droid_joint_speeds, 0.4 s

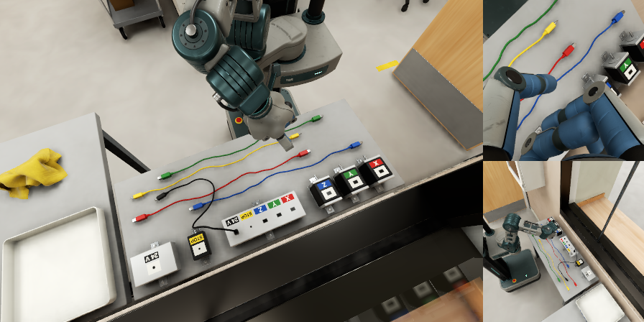R joints 68 -38 12 106 -57 65 12, 436 -156 203, -1 42 -91, 99 14 6, 28, tips 0 -24 157, -17 0 122, 0 22 157, 22 0 94. Torso joints 517. Base. Camera 691 -316 717, -38 7 -92, 27 96 -4

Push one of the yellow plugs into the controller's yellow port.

[0.35, -0.37, 0.47, 0.50, 0.26, -0.54, -0.57, 0.83, 0.000, 0.000, 0.000, 0.000, 0.000, 0.000, 0.000, 0.000, 0.000, 0.000, 0.000, 0.000, 0.002, 0.000, 0.000, 0.000]
